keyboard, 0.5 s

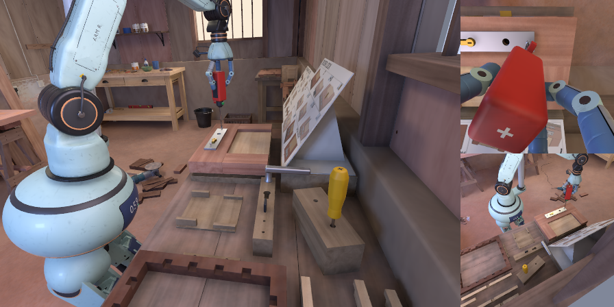R -40 160 991, 0 100 1, 65 -1 76, 24, tips 0 -47 146, 5 4 146, -5 4 145. Base. Camera 417, -2 42 91, 100 6 0

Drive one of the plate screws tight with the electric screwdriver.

> f1 z11
